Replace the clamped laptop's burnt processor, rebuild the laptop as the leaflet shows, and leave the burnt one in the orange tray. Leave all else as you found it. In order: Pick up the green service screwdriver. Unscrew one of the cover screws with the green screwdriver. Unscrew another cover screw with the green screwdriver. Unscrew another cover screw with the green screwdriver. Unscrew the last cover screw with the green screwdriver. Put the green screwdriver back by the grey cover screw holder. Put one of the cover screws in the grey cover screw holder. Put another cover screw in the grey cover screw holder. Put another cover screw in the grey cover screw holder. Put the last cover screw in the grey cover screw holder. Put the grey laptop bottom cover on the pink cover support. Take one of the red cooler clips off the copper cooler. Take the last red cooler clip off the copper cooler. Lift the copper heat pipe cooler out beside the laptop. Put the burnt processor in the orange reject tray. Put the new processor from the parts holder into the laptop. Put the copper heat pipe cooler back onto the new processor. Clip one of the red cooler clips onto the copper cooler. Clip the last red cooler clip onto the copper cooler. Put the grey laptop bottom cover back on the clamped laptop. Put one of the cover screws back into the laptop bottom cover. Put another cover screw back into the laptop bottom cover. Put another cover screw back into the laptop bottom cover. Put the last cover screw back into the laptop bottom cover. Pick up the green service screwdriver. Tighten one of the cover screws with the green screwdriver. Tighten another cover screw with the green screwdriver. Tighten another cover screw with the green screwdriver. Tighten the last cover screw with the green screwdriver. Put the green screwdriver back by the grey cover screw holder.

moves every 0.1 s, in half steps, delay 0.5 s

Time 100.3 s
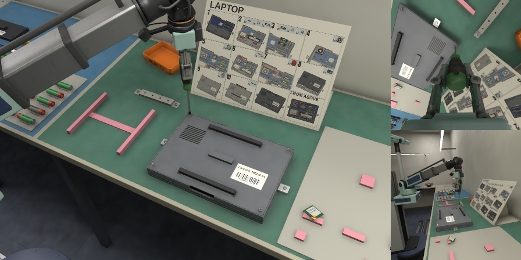C548 R486653444500600500485500599031e464603434

R498500495501668498500
R498500495501660498500
R497506497500618500500
R499510497500562500500
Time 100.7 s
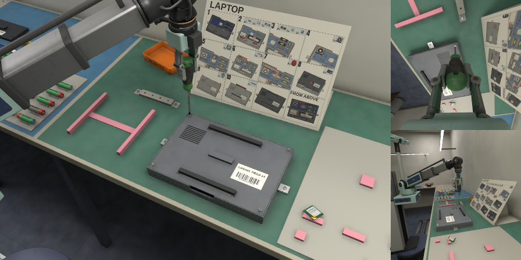C548 R487654443500600500575500566031e465603433

R500510500500480500500
R503506503500412500500
R502504505500366500500
R502504505500346500500
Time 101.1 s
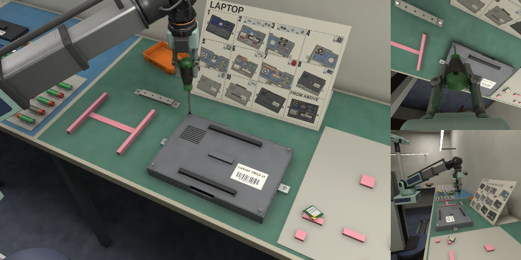C548 R487654442500600500600500494031e465603432

R502504505500338500500
R500504504500334500500
R500504506500332500500
R498504506500332500500
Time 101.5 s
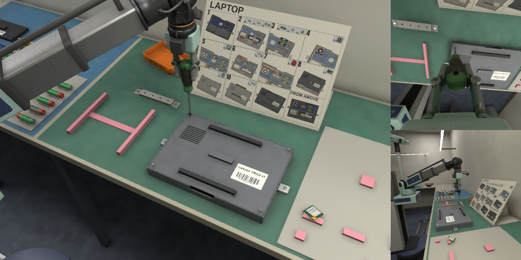C548 R487655442500600500596500473031e464604432

R498504506500332500500
R496504505499332502500
R497504503499330502500
R495502502500330500500
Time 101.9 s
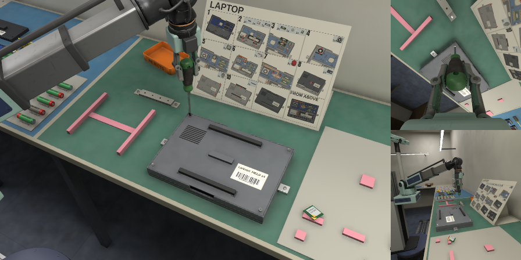C548 R487655443500600500585500553031e465604433

R496502500500332500500
R494502500500332500500
R496502498500332500500
R496502498500332500500
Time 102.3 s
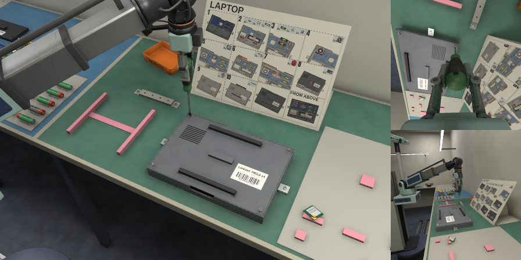C548 R487655443500600500511500599031e464604434

R497502497500332500500
R497502497500332500500
R498502495500332500500
R500502496500332500500
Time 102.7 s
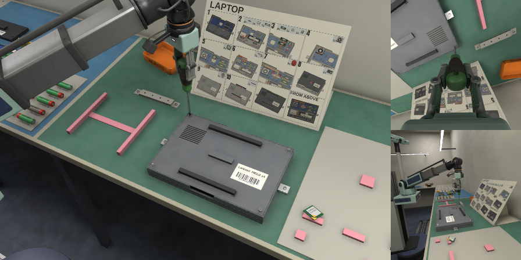C548 R486655443500600500438500578031e464604434

R500502496500332500500
R502502496500340500500
R502502496500382500500
R501502498500430500500
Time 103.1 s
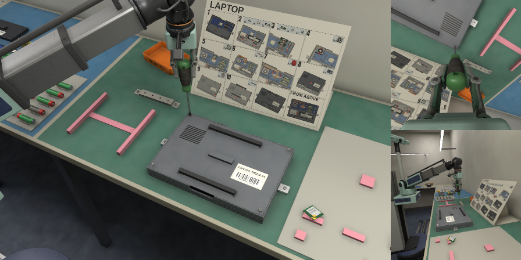C548 R485655443500600500401500489031e463604433

hold
hold
R500502500500496500500
hold
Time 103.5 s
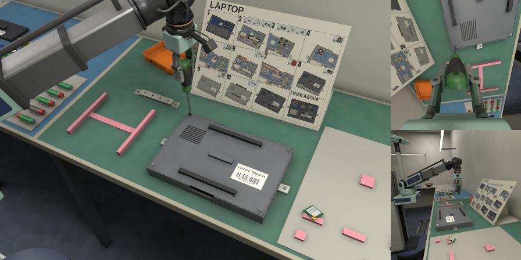C548 R485655442500600500446500416031e463604433

hold
R500496500
R500490500500510500500
R499490502500550500500
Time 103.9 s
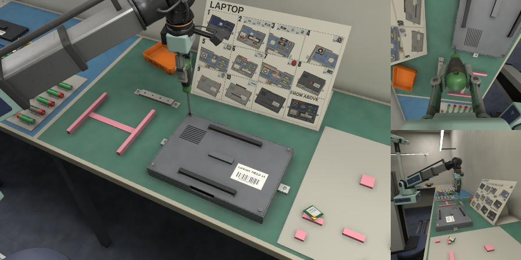C548 R485655442500600500473500404031e463604432

R498492504500598500500
R498496504500638500500
R498498506500656500500
R500498504500664500500
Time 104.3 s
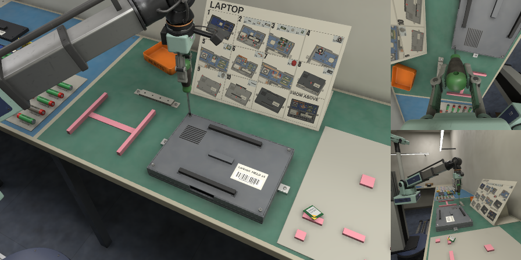C548 R485654442500600500474500403031e463604432

R500500504500666500500
R502500505500668500500
R502500505500668500500
R505500504500668500500
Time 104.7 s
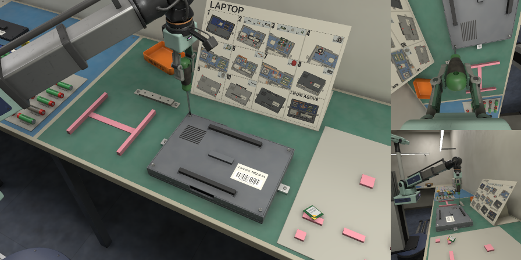C548 R485653442500600500431500427031e463603433

R506500502500668500500
R506500502500668500500
R504498500500668500500
R504498500500668500500
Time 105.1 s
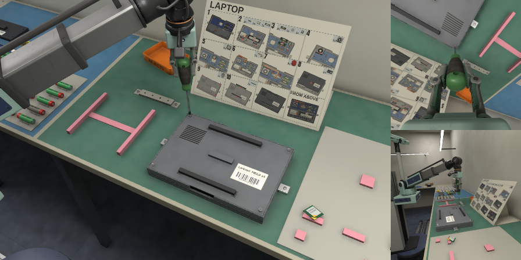C548 R485653443500600500400500507031e463603433

R505498498500666500500
R503500497500666500500
R504500495500668500500
R502500494500668500500
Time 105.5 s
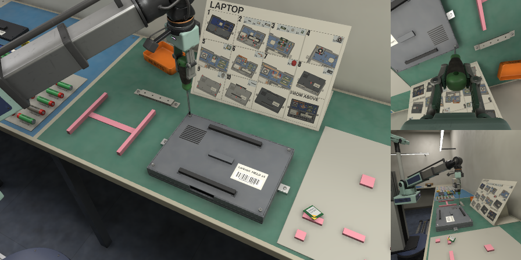C548 R486653444500600500443500582031e464603434

R502500494500668500500
R500500496500668500500
R498500495500668500500
R498500495500668500500
